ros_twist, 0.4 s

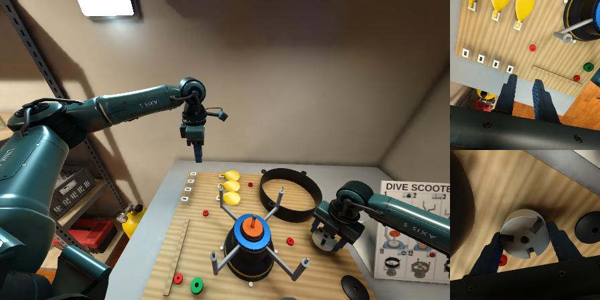R 477 -186 67, 1 0 -100, -54 -84 -1, 63. L 470 261 291, -1 0 -100, -90 -44 0, 24. Base. Camera 113 31 582, 79 30 -54, 35 -94 0

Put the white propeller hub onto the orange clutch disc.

right_twist: {linear: {x: -0.039, y: 0.087, z: 0.239}, angular: {x: -0.01, y: 0.01, z: 0.06}}
right_gripper: {position: 0.053}
left_twist: {linear: {x: 0.000, y: 0.000, z: 0.000}, angular: {x: 0.00, y: 0.00, z: 0.00}}
left_gripper: {position: 0.024}
cmd_vel: {linear: {x: 0.000, y: 0.000}, angular: {z: 0.000}}
